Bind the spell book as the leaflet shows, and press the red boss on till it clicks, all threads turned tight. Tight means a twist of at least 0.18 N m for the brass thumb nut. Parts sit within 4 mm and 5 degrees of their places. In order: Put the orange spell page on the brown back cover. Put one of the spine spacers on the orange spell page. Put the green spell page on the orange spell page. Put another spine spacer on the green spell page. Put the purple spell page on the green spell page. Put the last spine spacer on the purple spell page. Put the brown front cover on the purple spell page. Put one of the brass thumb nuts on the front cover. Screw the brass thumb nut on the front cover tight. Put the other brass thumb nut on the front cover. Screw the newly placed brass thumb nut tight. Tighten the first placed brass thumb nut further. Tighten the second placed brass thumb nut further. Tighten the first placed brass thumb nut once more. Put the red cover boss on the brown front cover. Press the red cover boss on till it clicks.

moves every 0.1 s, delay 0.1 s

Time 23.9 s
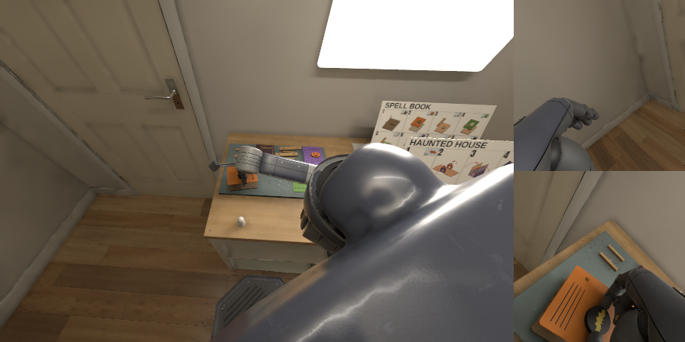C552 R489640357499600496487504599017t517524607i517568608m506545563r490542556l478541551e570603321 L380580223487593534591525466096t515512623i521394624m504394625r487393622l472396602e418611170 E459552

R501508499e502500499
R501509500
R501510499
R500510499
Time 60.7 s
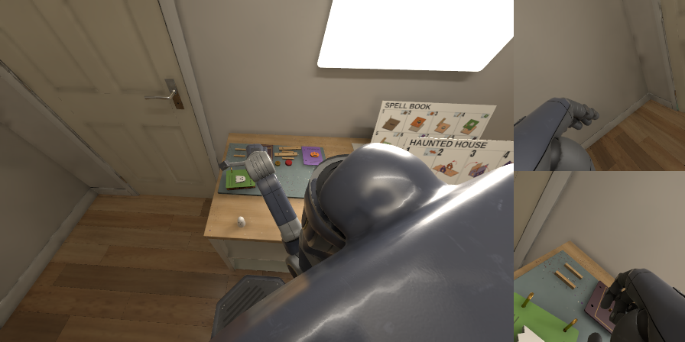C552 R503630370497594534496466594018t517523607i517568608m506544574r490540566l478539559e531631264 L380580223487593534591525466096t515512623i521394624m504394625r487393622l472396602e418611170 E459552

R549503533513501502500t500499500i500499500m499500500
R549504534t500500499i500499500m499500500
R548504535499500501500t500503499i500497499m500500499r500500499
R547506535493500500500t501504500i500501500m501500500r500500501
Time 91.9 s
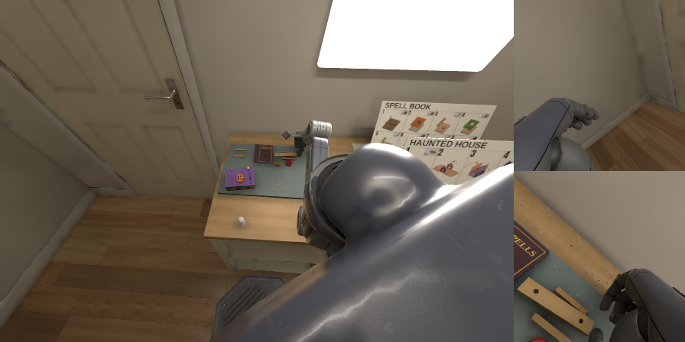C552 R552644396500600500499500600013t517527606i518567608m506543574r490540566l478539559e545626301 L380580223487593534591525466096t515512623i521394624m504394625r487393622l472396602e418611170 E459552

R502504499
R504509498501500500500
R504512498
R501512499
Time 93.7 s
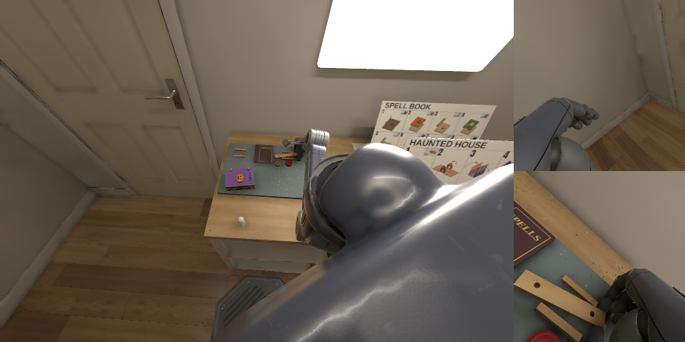C552 R553653396500600501500499600008t517529606i518563607m506543574r490540566l478539559e543627298 L380580223487593534591525466096t515512623i521394624m504394625r487393622l472396602e418611170 E459552

Rt500501499i500498499m500500498r500500498l501500499
Rt500504498m500500497r500500497l501500497
Ri500498499m500500497
Rt501504499i501496499m500500497r500500497
Rm500500497r500500497l501500498
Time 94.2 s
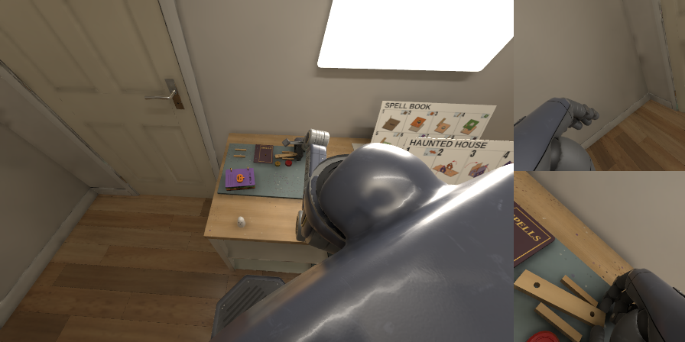C552 R553653396500600501499499600007t517531605i518563607m506543571r490540563l479539557e543627298 L380580223487593534591525466096t515512623i521394624m504394625r487393622l472396602e418611170 E459552

Rm500500497l501501498
Rm500500497r500500497l500501498
Rm500500497l500500498
R500499499m500500497r500500497l500500498
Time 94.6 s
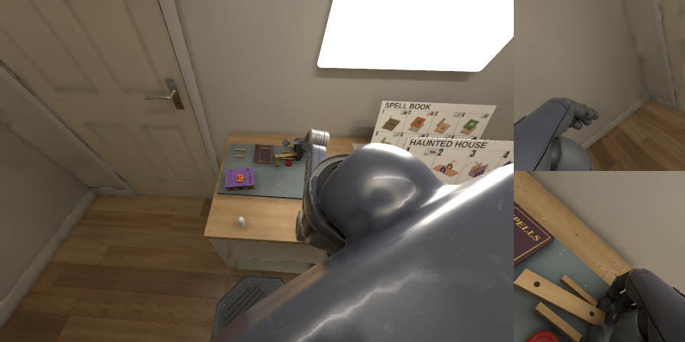C552 R553653396500600501499499600007t518531606i518562607m506544568r491540560l479540554e543627298 L380580223487593534591525466096t515512623i521394624m504394625r487393622l472396602e417611170 E459552

R500497499
R500494500m500500497r499501498l500501498
R501491500
R501484500
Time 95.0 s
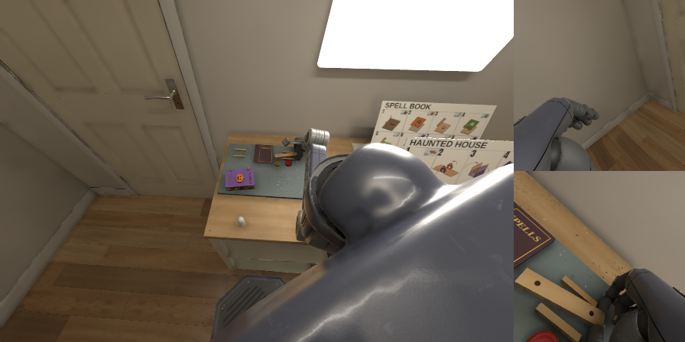C552 R553651396500600500499500600006t518531606i518562608m506544564r490540557l479540552e543627298 L380580223487593534591525466096t515512623i521394624m504394625r487393622l472396602e417611170 E459552

R501476499m500501499r500502499l500501499
R501472499
R500472500
R500481500
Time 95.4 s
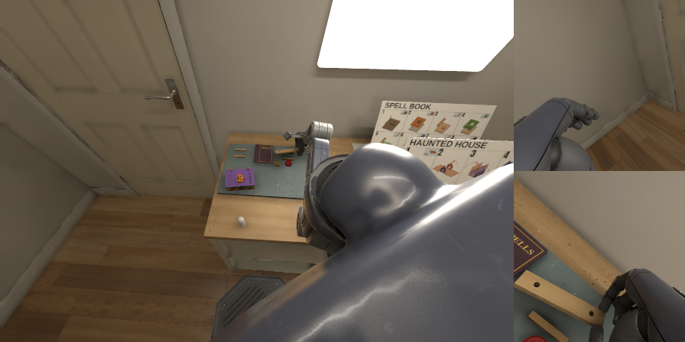C552 R553641396500600501500499600007t518531606i518563608m506544563r490542556l478541551e545625303 L380580223487593534591525466096t515512623i521394624m504394625r487393622l472396602e417611170 E459552

R501492499
hold
hold
R489497493
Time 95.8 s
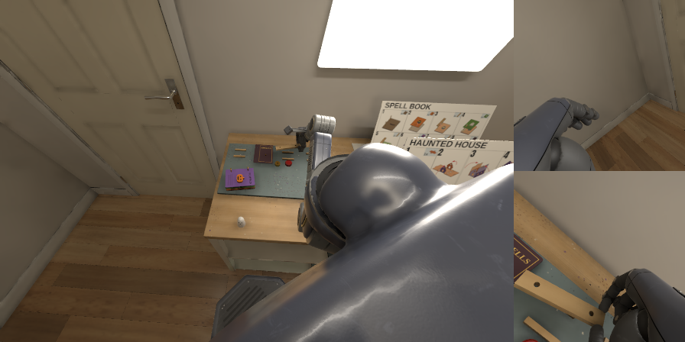C552 R553638396500600501499499600007t518531606i518563608m506544563r490542556l478541551e545625303 L380580223487593534591525466096t515512623i521394624m504394625r487393622l472396602e417611170 E459552

R475494486500500501500
R463493480
R455495475500500502500
R452497473
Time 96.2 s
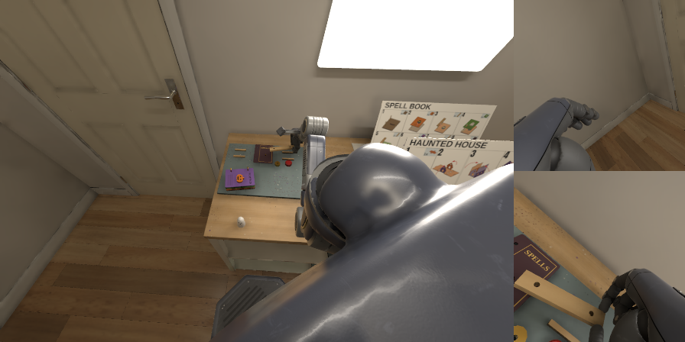C552 R540636390499600501499499600007t518531606i518563608m506544563r490542556l478541551e541628298 L380580223487593534591525466096t515512623i521394624m504394625r487393622l472396602e417611170 E459552

R452498473500500502500
R453499474500500502500
R453500474500500502500
R453502474500500502500
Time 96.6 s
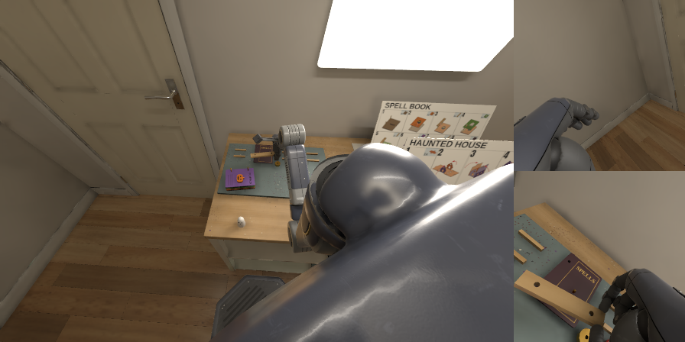C552 R519635379496600501500499600007t518531606i518563608m506544563r490542556l478541551e536630290 L380580223487593534591525466096t515512623i521394624m504394625r487393622l472396602e418611170 E459552

R455503475500500502500
R463503479500499502500t499503499i500495498r500501499
R474503485
R487503493499500501500
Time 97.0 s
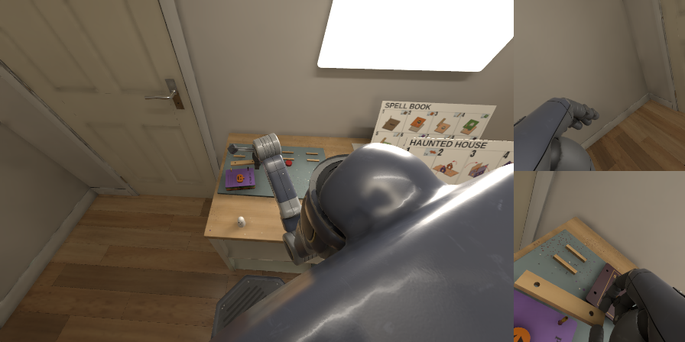C552 R500636370494600502499498600007t518531606i518562608m506544563r490543556l478541551e534631286 L380580223487593534591525466096t515512623i521394624m504394625r487393622l472396602e418611170 E459552

R497501498
R501500500500500501500
R502499500
hold
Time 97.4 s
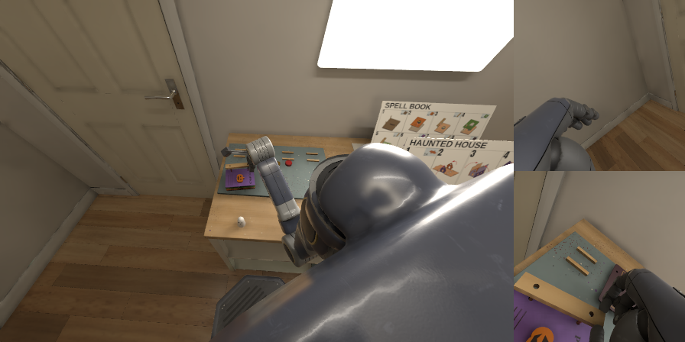C552 R498637368493600501500499600007t517531606i518562608m506544563r490543556l478542551e534631286 L380580223487593534591525466096t515512623i521394624m504394625r487393622l472396602e418611170 E459552

hold
hold
R500502500501501500500
R500504499
R500504499501501500500
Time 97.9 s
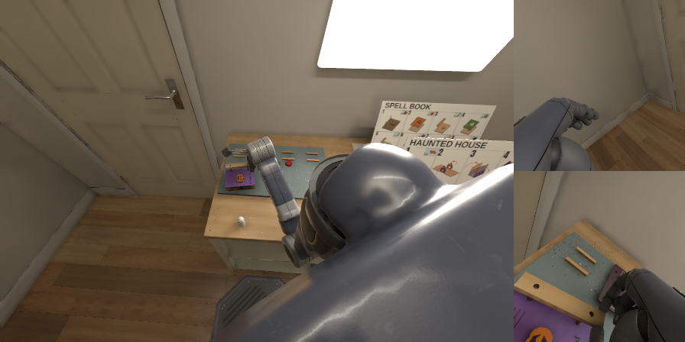C552 R498638369493600502500498600007t517531606i518562608m506544563r490543556l478542551e534631285 L380580223487593534591525466096t515512623i521394624m504394625r487393622l472396602e418611170 E459552

R501504499
R501503499
R501502500
hold
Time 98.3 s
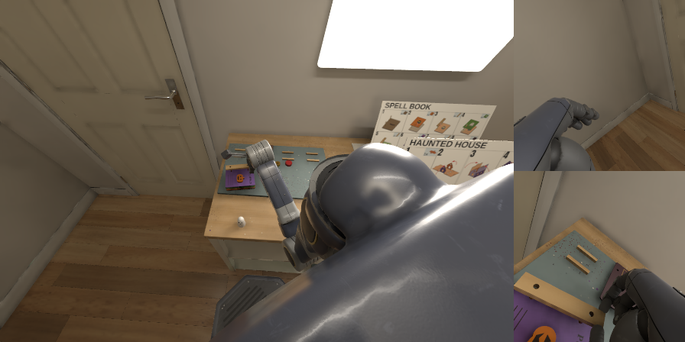C552 R498639368493600503501497600007t517531606i518562608m506544563r490543556l478542551e534631284 L380580223487593534591525466096t515512623i521394624m504394625r487393622l472396602e418611170 E459552

R501501500
R501501500500499500500
R501501500
R501501499500501501500
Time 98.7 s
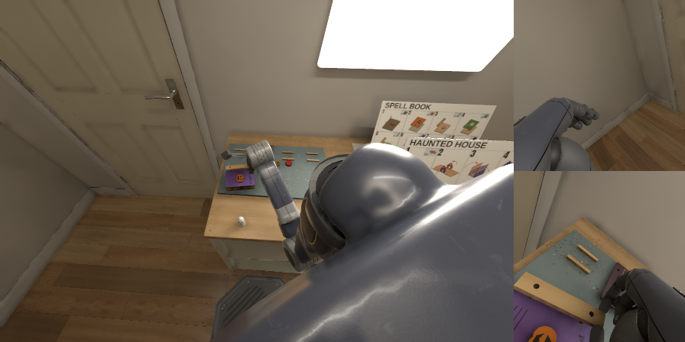C552 R498640369493600503500497600007t517531606i518562608m506544563r490543556l478542551e534631283 L380580223487593534591525466096t515512623i521394624m504394625r487393622l472396602e418611170 E459552

R501501498500503501500
R501501499500501500500
R501501500
R501502500500499500500
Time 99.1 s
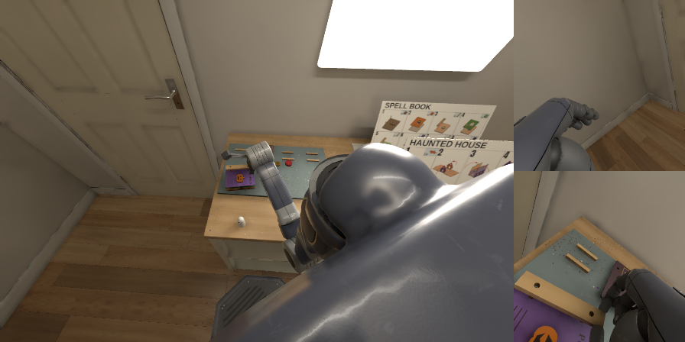C552 R498640368493600503502497600007t517531606i518562608m506544563r490543556l478542551e534631283 L380580223487593534591525466096t515512623i521394624m504394625r487393622l472396602e418611170 E459552

R501503500
hold
hold
hold
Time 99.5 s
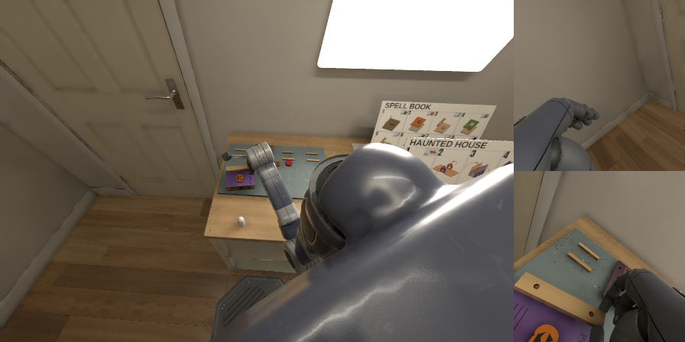C552 R498641369493600503501497600007t517531606i518562608m506544563r490543556l478542551e534631282 L380580223487593534591525466096t515512623i521394624m504394625r487393622l472396602e418611170 E459552

R501504500
R501507500
R501507499
R501504499t500502499i501494497
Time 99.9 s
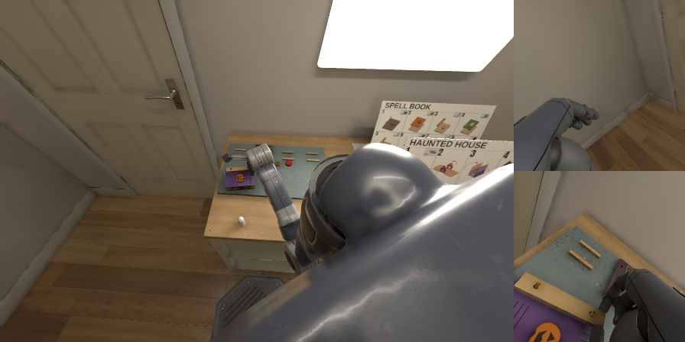C552 R498644369493600503501497600007t517531606i518562608m506544563r490543556l478542551e534631281 L380580223487593534591525466096t515512623i521394624m504394625r487393622l472396602e418611170 E459552

R501502500
hold
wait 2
Rt500501500i500497499
Rt500501500i500499500
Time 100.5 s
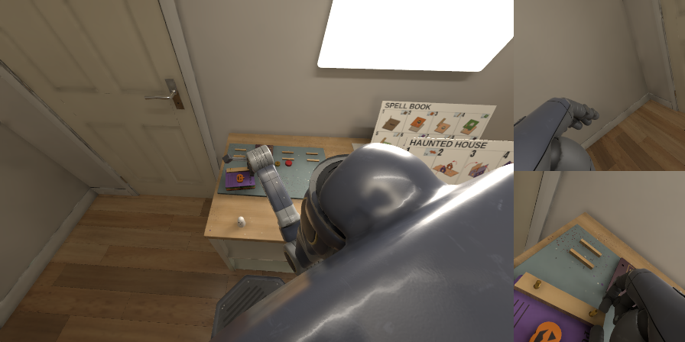C552 R498644369493600503501497600007t517531606i518562608m506544563r490543556l478542551e534631280 L380580223487593534591525466096t515512623i521394624m504394625r487393622l472396602e418611170 E459552

Rt500498500i500502500
Rt500497500i500503500
Rt500495501i500504500
Rt500496500
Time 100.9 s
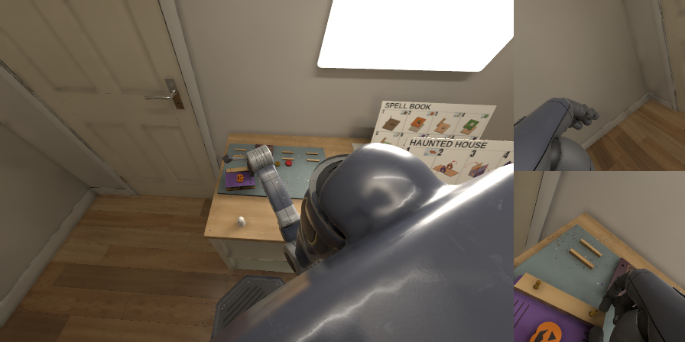C552 R498644369493600503501497600011t517529607i518565608m506544563r490543555l478542551e534631280 L380580223487593534591525466096t515512623i521394624m504394625r487393622l472396602e418611170 E459552

Ri500503500m500499505r500498504l500500503
Rm500498507r500499503l500499503
Rm500498508r500498507l500498506
Rm500500506r500499503l500499504
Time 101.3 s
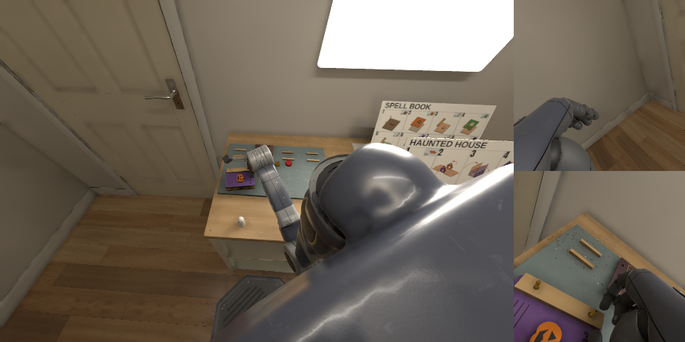C552 R498644369493600503501497600015t517525607i518568608m506543568r490542558l478541553e534631280 L380580223487593534591525466096t515512623i521394624m504394625r487393622l472396602e418611170 E459552

Rm500501504r500497504l500500503
Rm500501503r500499503l500500502
Rr500499503
R501498499
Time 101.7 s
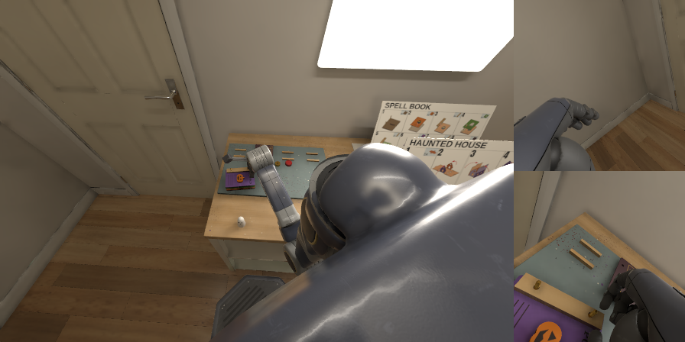C552 R498644369493600503501497600015t517525607i518568608m506543574r490539563l478540558e534631280 L380580223487593534591525466096t515512623i521394624m504394625r487393622l472396602e418611170 E459552

R501494499r500500502l501500501
R501487500
R501478500r500501501e502499517
R501473500l500499501
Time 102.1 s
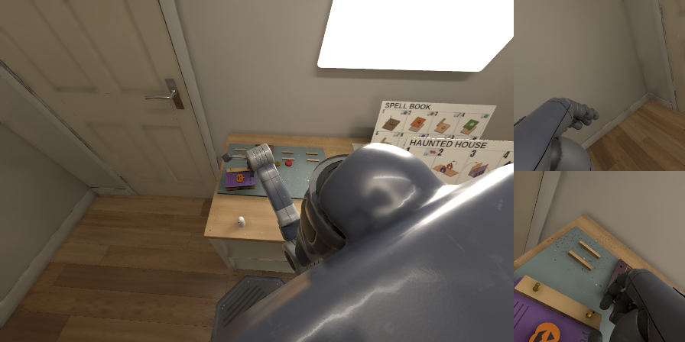C552 R498640369493600503501497600015t517525607i518568608m506543574r490539566l479540559e535631284 L380580223487593534591525466096t515512623i521394624m504394625r487393622l472396602e418611170 E459552

R501472499
R500478499
R501489500
hold
